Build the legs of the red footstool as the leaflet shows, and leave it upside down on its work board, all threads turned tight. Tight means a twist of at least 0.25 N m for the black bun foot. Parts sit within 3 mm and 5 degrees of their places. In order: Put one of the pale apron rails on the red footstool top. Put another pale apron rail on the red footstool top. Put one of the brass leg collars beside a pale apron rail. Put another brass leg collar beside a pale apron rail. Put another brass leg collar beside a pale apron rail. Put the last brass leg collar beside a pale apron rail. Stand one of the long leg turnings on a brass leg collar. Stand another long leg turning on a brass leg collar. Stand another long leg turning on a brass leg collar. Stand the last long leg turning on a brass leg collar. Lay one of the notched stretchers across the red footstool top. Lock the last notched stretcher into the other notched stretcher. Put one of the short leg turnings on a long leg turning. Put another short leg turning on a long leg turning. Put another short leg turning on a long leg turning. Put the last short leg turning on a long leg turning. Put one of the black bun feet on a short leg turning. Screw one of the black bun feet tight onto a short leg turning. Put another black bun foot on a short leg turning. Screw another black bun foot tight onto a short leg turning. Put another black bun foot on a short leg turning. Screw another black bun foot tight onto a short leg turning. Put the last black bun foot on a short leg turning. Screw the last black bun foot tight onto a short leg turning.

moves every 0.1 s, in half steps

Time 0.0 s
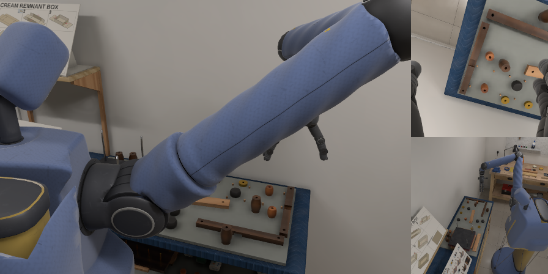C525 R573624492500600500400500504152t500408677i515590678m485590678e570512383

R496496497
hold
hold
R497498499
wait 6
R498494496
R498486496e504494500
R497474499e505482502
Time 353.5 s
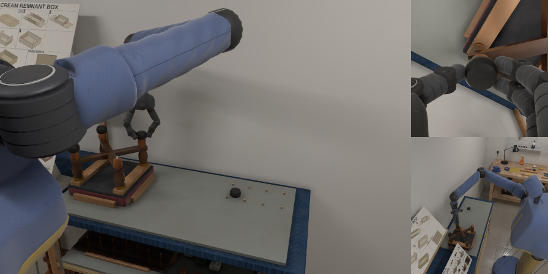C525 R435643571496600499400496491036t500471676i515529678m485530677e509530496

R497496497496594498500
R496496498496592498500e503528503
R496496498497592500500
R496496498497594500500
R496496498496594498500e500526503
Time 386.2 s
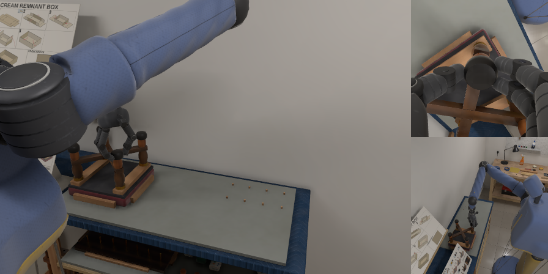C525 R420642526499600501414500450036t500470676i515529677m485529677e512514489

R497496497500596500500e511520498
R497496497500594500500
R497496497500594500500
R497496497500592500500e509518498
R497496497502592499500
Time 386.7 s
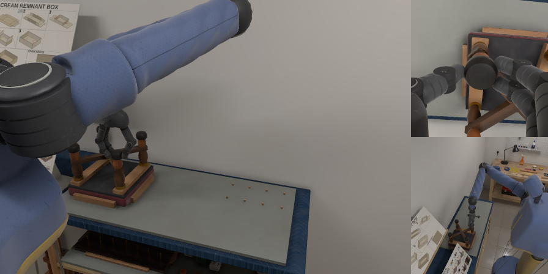C525 R420642526499600501407499537036t500470676i515529677m485529677e514519489

R496496498502594499500e506516500
R496496498500594500500t500513496m500491498
R496496498500566500500t500506498i500496499m500496499e506504498
R497496500500530500500t500499500i500501500m500501500e496484498
Rt500498500i500502500m500502500e497478497
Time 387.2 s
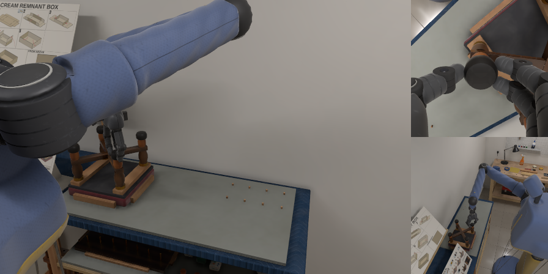C525 R420642526500600502450498587038t500469676i515530678m485530677e514520490

R499498498500496500500t500497500i500503500m500503500e495478497
R500498500500466500500t500497500i500504500m500504500e495480497
R500496500500432500500t500496500i500505500m500504500
R499498498500412500500i500503500e499488496
R497498500500406500500t500498500m500502500
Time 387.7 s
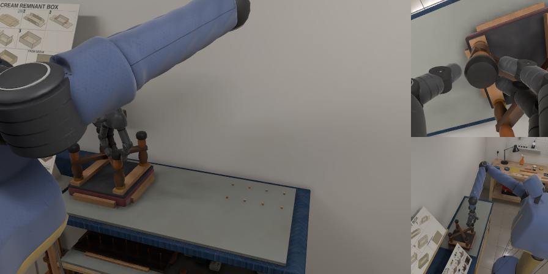C525 R420642526499600502418499557049t500464677i515535678m485534677e512514489

R497498500500406497500e493484501
R497498500500408497500i500501500
R494496500500408500500
R497498500500410500500e507504496
R499498498500414500500
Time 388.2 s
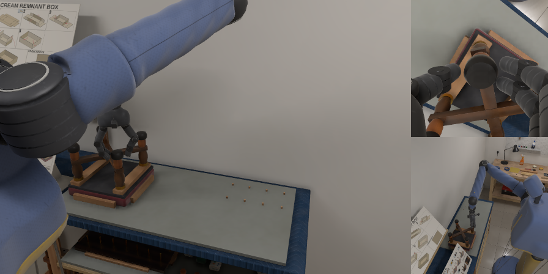C525 R420642527499600501404500472050t500463677i515536678m485535677e511511489

R499498498499414498500
R497498500499410498500e493486501
R496496498500406500500
R496496498502406499500e493480498
R496498498502408499500
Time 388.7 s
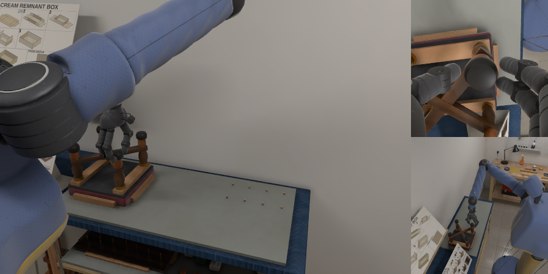C525 R420642527500600501460501408050t500463677i515536678m485535677e509507489

R496498498500408500500e489480499
R497498500500406500500
R497496500499408498500
R496496498499408498500e490484501
R496498498500408500500
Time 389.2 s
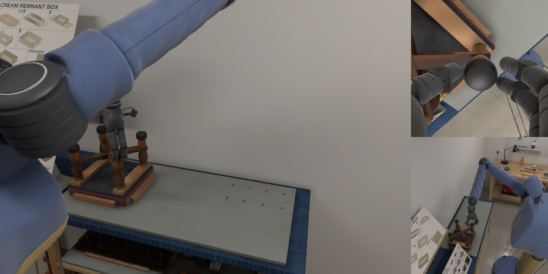C525 R420642527500600500546500411050t500463677i515536678m485535677e505501490

R497498497500406500500e490480498
R497498497500406500500
R497496497502408499500
R496496498500408500500e487480498
R497498497500406500500
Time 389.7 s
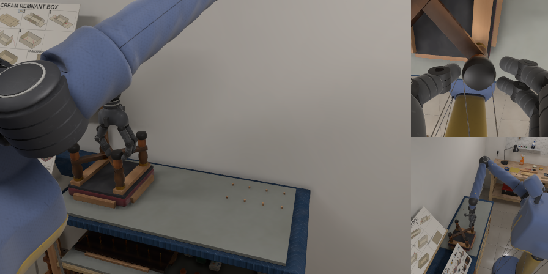C525 R420642526500600501598500481050t500463677i515536678m485535677e501495490

R497498497500414500500t500507500i500494500m500494500
R497496497500430500500t500511500i500489500m500489500e489486499
R499498498500450500500t500501499i500499500m500500501
R499498498500476500500t500504498i500500499m500501499
Rt500509496i500497498m500497498
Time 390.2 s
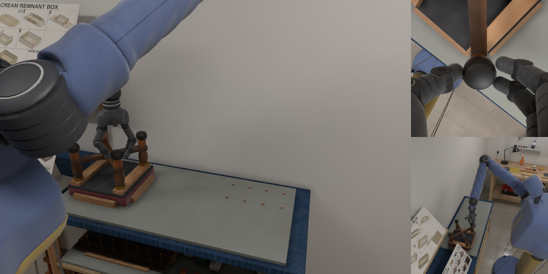C525 R419642526500600501593500537042t500466676i515531678m485531678e498491489

Rt500514496i500492498m500492498
R499498498502500499500
Rt500516496i500492499m500492499
hold
R500496500500516500500m500492498
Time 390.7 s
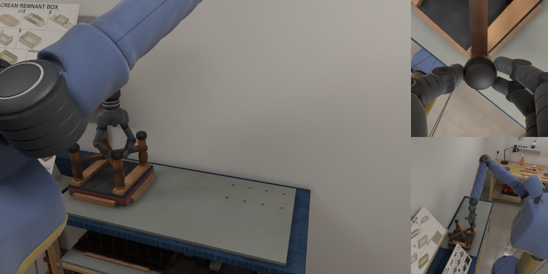C525 R419642526500600502593499538037t500469676i515528677m485528677e498491489

R500498500500552500500i500492498
R500498500500582500500e518524500
R500498500500594500500
R500498500500596500500e521526500
R500498500501596502500
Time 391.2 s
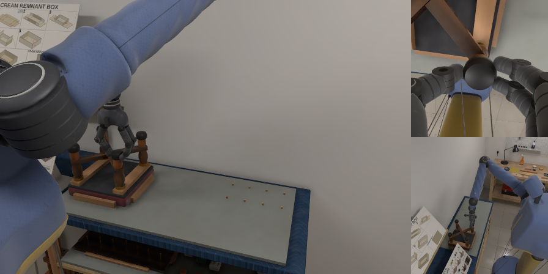C525 R419642526500600501595500469037t500468676i515527677m485528677e501496490

R500498500501596502500e520524499
R500496500500596500500
R500498500500596500500
R500498500500596500500e519524497
R500496500501598502500
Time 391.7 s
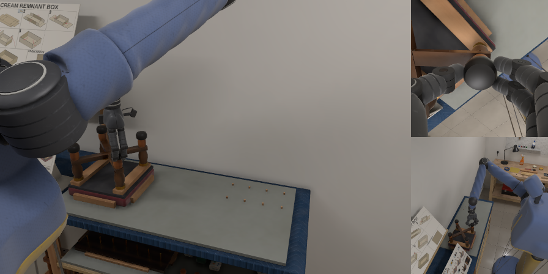C525 R419642526500600501534501406036t500469676i515528677m485528677e506502490

R500496500501596502500e520526496
R500496500500596500500
R500498500500596500500e513522499
R499498498502596499500m500490498
R499496498503596500500
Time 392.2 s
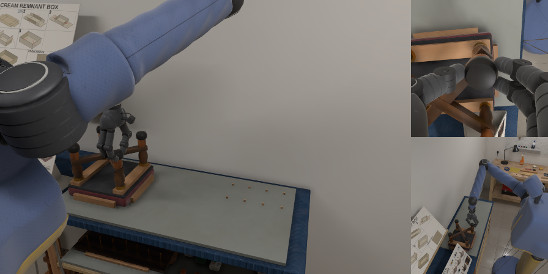C525 R420642526500600501447501415036t500470676i515529677m485529677e509508490

R499498498501596502500e517522496
R499498498500594500500
R499496498500594500500
R499496498502594499500e510520499
R497498500502594499500
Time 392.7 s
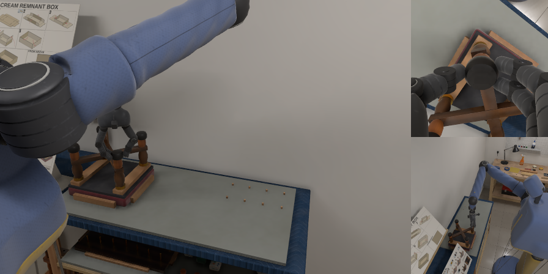C525 R420642526499600502401500489036t500471676i515529677m485530678e512513489

R497498500500594500500t500512496i500489497m500488497e506516500
R497496500500594500500
R497496500502594499500
R497496500502594499500e510518499
R498496501500588500500t500510497i500492498m500492498
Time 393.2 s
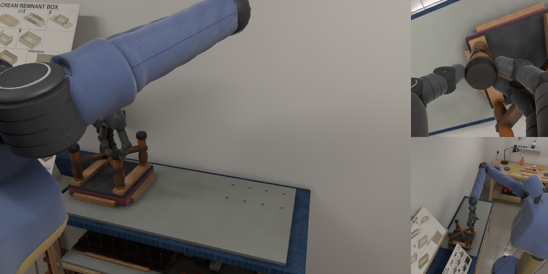C525 R420642526500600502430499571036t500470676i515529677m485529678e513518490

R498496501500556500500t500503499i500497499m500497499
R500496500502522499500t500499500i500501500m500501500
R500498500502504499500t500499500i500503500m500503500
R500498500500490500500t500498500i500503500m500504500e505498496
R499500498500456500500t500497500i500504500m500504500e502490496
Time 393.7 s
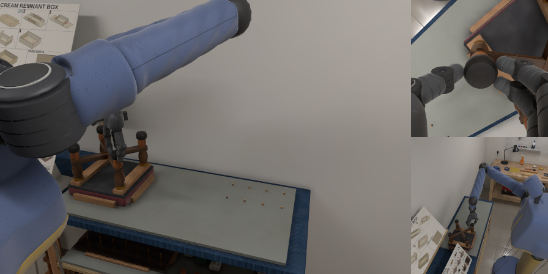C525 R420642526500600502448498585042t500467676i515532677m485532678e514519490

R499498498499424498500t500497500m500503500
R497496500499410498500
R497496500502408499500t500498500m500501500e499484496
R497498500502406499500i500501500m500501500
R496498498499406498500e494486500
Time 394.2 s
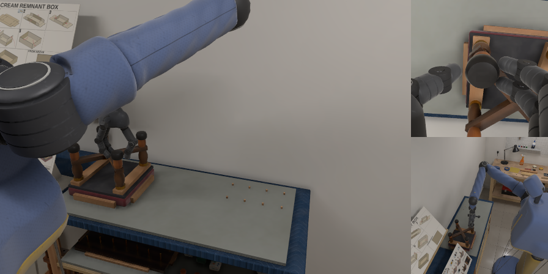C525 R420643526500600503402499519049t500464676i515535677m485535678e513515489

R496498498499408498500t500499500
R497498500500408500500m500501500e499486496
R497498500500406500500
R497496500500406497500e494484500
R499496498500408497500
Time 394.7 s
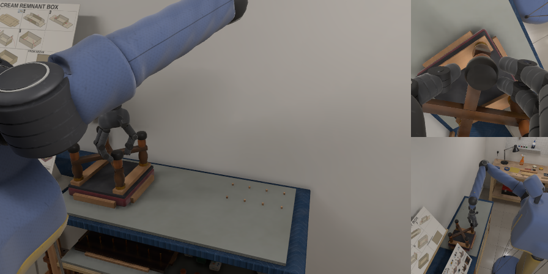C525 R420643526500600502424501435050t500463676i515535677m485536678e510510489

R497496500500408500500e495482497
R496498498500406500500
R496498498499406498500
R496498498499408498500e490482501
R497498500502408499500
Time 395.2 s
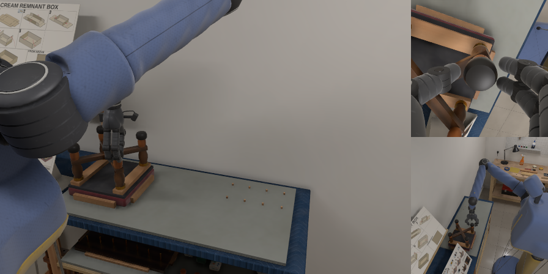C525 R420643527500600501503501400050t500463676i515535677m485536678e507504490

R496498498502408499500e493482498
R496496498500406500500
R499496498499406498500e490480498
R497498497499408498500
R495498497500408500500e489482499
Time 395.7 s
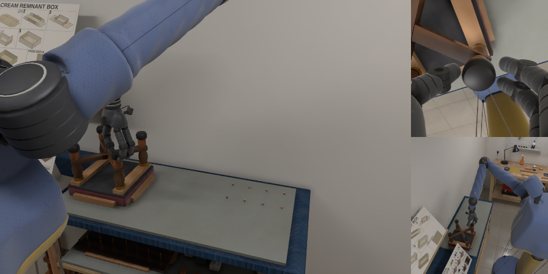C525 R420643526500600501580500441050t500463676i515535677m485536678e503498490

R496498498500408500500
R497496497500408500500
R499498496499408498500t500502500i500499500m500498500e490480498
R499498498502420499500t500510500i500490500m500490500
R497496500502440499500t500502500i500499500m500499500
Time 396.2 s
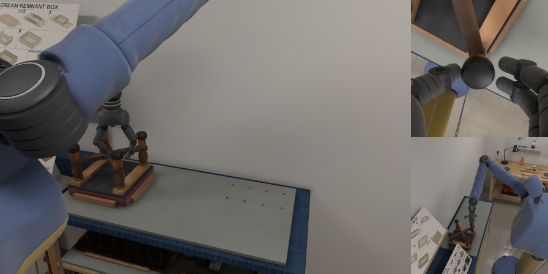C525 R420643526500600501598499522046t500465677i515533677m485533678e499492489

R497498497500464500500t500506498i500497499m500497499
R499498498500486500500t500511496i500495498m500495498
R499498498t500514496i500492498m500492498
Rt500515496i500491498m500491498
Rt500515496i500492499m500492499
Rt500516496
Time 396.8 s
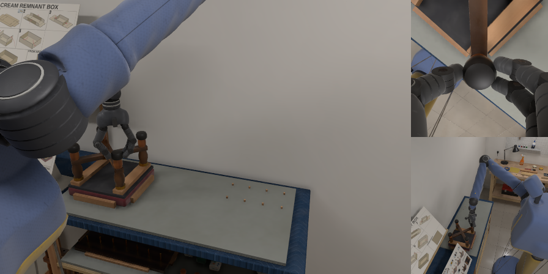C525 R419643526500600502593499538037t500468676i515527677m485527677e499492489

hold
R500498500500532500500e506506500
R500498500500572500500i500492498
R500498500500592500500
R500498500500596500500e518526500
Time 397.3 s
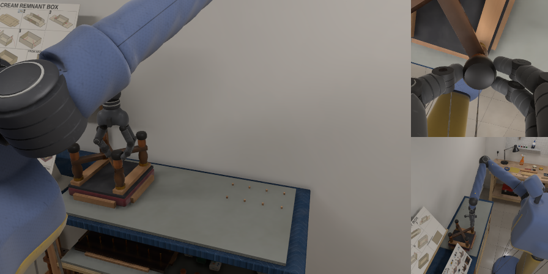C525 R419643526500600501599500486037t500468676i515527677m485527677e501495490

R500498500500596500500
R500498500501596502500e521526497
R500498500501596502500
R501498502500596500500e520526499
R501498502500596500500
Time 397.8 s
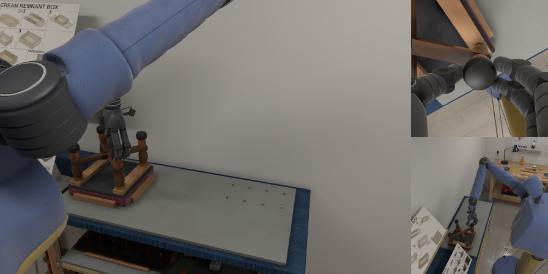C525 R419643526500600501551501414036t500469676i515527677m485528677e505500490

R500498500500596500500e517524498
R503498500501596502500
R502498499503596500500e519524497
R502498499502596499500
R502498499500596500500t500514496i500491498m500490498e514522498
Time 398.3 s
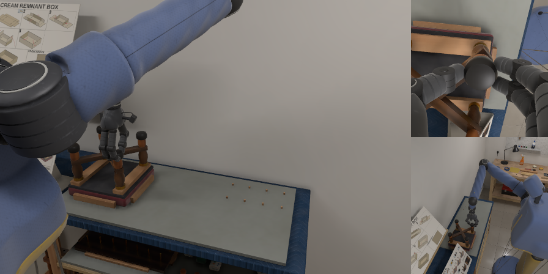C525 R420643526499600501464501407036t500469676i515528677m485529677e508506490

R502496499501596502500
R502498499502596499500
R502498499502598499500e508520501
R499498498500596500500
R500498497500596500500e511520498
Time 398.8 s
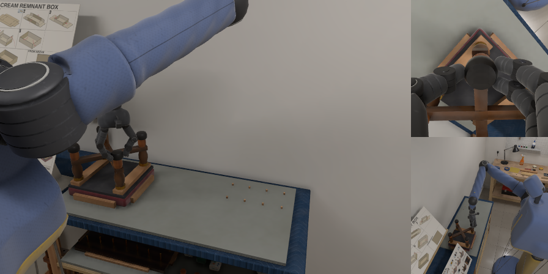C525 R420643526499600501404499471036t500470676i515529677m485529678e511512489

R499498498502596499500
R499498498502596499500
R499496498500596500500e506518500
R499498498500594500500t500512496i500488497m500489496
R497498500502594499500
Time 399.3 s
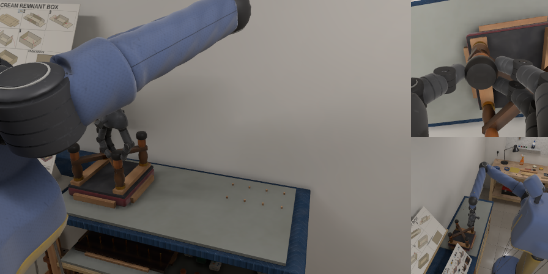C525 R420643526500600502418498557036t500470676i515529677m485529677e513517489

R499496498502594499500e506516500
R498496501500574500500t500506498i500494499m500494499
R498496501500540500500t500501500i500500501m500500501
R500498500t500499500i500502500m500502500
R500498500500500500500t500498500i500503500m500503500
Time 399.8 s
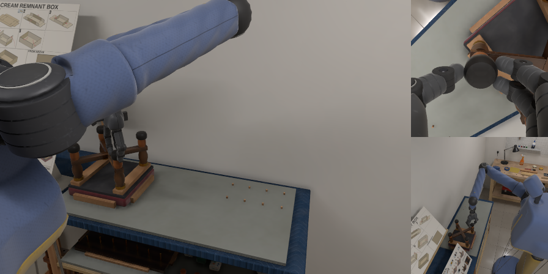C525 R420643526500600502450498587040t500468677i515531678m485530678e514520490

R499500498500474500500t500497500i500504500m500504500
R499500498500438497500t500495500i500505500m500505500e497488500
R499498498500416497500
R494496500499408498500i500502500e496482498
R496496498500406500500
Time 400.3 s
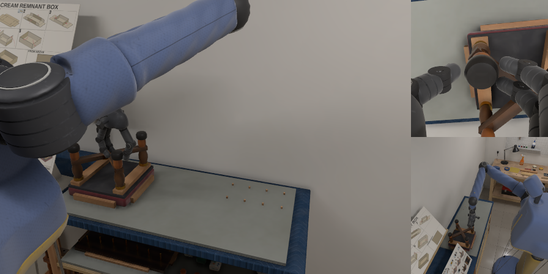C525 R420643526500600502407499537050t500463677i515536678m485535678e513516490

R499496498500406500500
R499498498499406498500e500486497
R497498500500406497500
R496498501502408499500e493482498
R496498501500408500500
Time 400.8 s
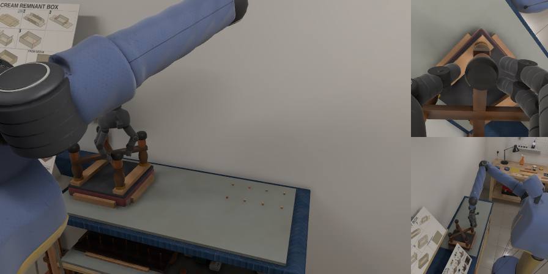C525 R420643526499600502414500450051t500463677i515536678m485536678e511511489

R497496500499408498500
R499496498499408498500e496482498
R497498500500406500500
R496498498502406499500e492482499
R496498498502406499500
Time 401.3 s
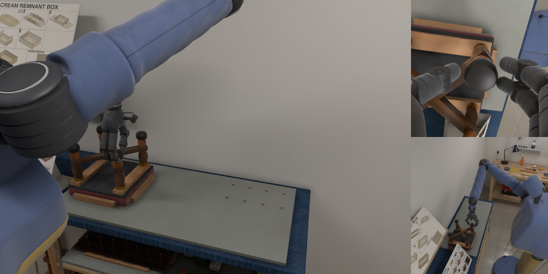C525 R420643527500600502486502401051t500463677i515536678m485536678e508506489

R494496500499408498500e492482499
R497498497499408498500
R496498498500406500500e490480498
R496496498500408500500
R497496497502408499500
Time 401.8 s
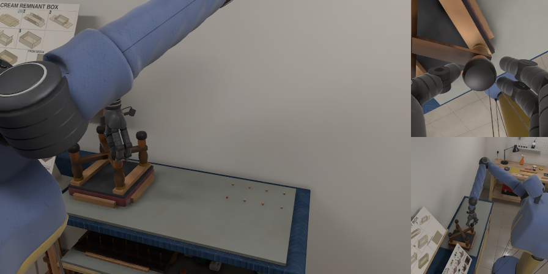C525 R420643527500600501568501427051t500463677i515536678m485536678e504500489

R497498497500406497500e486480502
R497498497499406498500
R496496498500408500500
R499498498500408500500e492482497
R499498498499414498500t500507500i500493500m500494500
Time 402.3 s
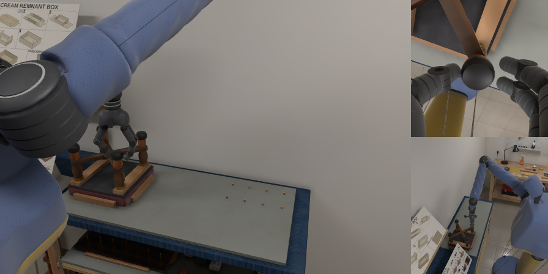C525 R420643526500600501600500507050t500463677i515536678m485536678e501494489

R496496498499430498500t500501500i500499500m500499500
R497498497500452500500t500505499i500497500m500497500
R499498498500476500500t500509497i500495498m500495498
R499498498500492500500t500515495i500490497m500490497
Rt500514496m500492498
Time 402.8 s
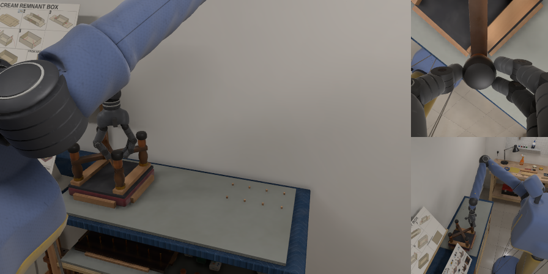C525 R419643526500600501592499538038t500467676i515528676m485528676e498492490

Rt500516496i500492499m500492499
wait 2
R500498500502542499500e506508500
R500498500502582499500
R500498500500594500500i500493498e518524500
R500498500500596500500
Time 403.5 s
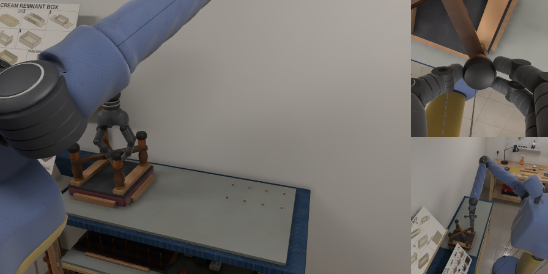C525 R419643526501600501600500492037t500468676i515527677m485527677e500495490

R500498500500596500500
R500498500502596499500e517524501
R500498500502596499500
R501498502502596499500e520522499
R501498502500596500500
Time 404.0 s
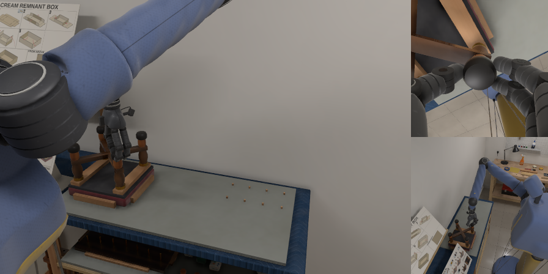C525 R419643526501600500555500417037t500468676i515527677m485528677e504501490

R500498500500596500500e517524498
R502498499502598499500
R502496499502598499500e514522498
R502498499502596499500i500492498m500490498
R502498499502596499500
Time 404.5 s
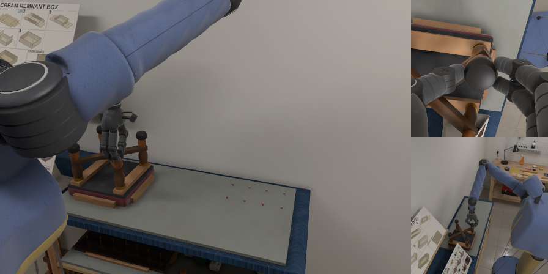C525 R420643526500600500469500405036t500470676i515528677m485529677e508507490

R500498500500596500500e516522497
R499498498500596500500
R499498498502596499500
R499498498502596499500e510522499
R499498498502596499500
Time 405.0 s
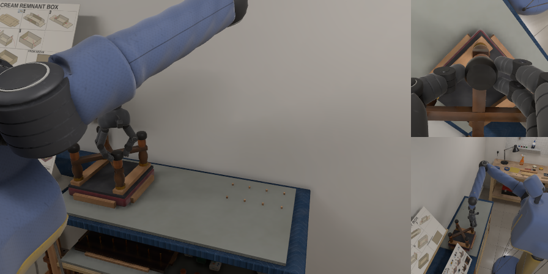C525 R420643526499600500406500466036t500470676i515529677m485530678e511512490

R499498498502594499500t500511496i500490497m500488496
R500498500500596500500e513522497
R498498501500596500500
R498496501502594499500e506518500
R500496500502594499500
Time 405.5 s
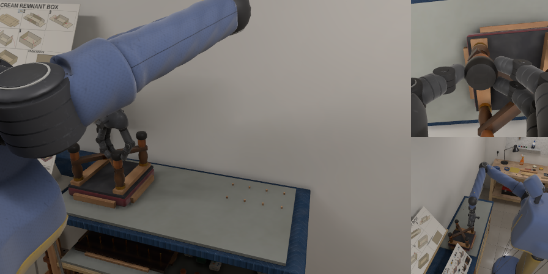C525 R420643526499600501415499552037t500470676i515528677m485530677e513518490

R500496500500594500500t500511497i500491498m500490498e510518496
R500496500500568500500t500505499i500496499m500495499
R501496502502534499500t500499500i500501500m500501500
R501498502t500498500i500502500m500502500
R500500500500498500500t500498500i500503500m500503500
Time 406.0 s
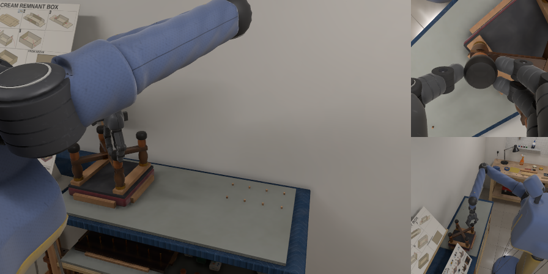C525 R420643526500600502450498587040t500468676i515530677m485531677e514520489

R499500498499468498500t500497500i500503500m500504500
R499498498499432498500m500502500e497488500
R497496500500412500500m500501500
R496496498500406500500e497484497
R499498498500406500500
